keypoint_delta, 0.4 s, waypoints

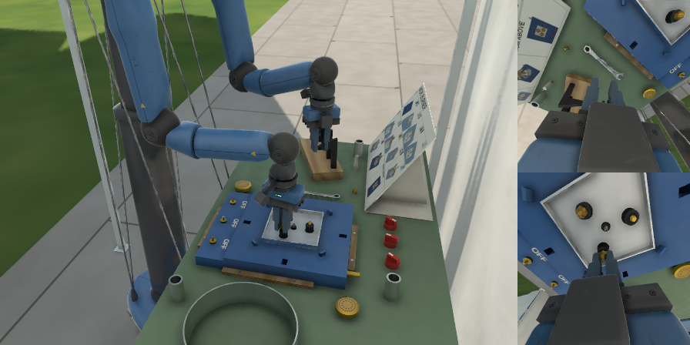R 51 687 868, 0 100 0, 89 0 -45, 12. L 168 588 1110, 0 100 0, -97 0 -24, 21. Base. Camera 768, -1 52 85, 100 1 0

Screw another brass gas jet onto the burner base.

R497501506523501505472501494 L500500500 B500500500
